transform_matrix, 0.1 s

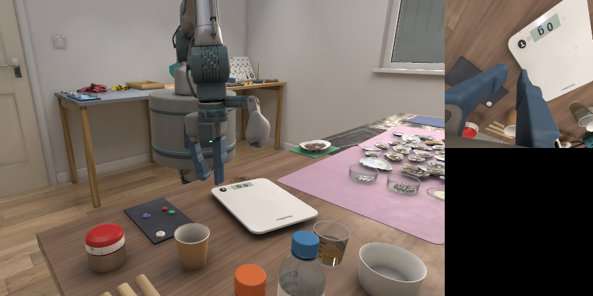R 559 -84 75, 5 4 -100, 66 75 6, 21. Base. Camera 1151 -274 346, -90 31 -31, 33 94 0
matrix: -0.748 0.662 0.047 0.559 0.663 0.748 0.035 -0.084 -0.012 0.057 -0.998 0.075; gripper: 0.021
base: 0.000 0.000 0.000

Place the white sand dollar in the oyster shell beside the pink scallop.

matrix: -0.453 0.888 0.083 0.593 0.892 0.452 0.030 -0.136 -0.011 0.088 -0.996 0.068
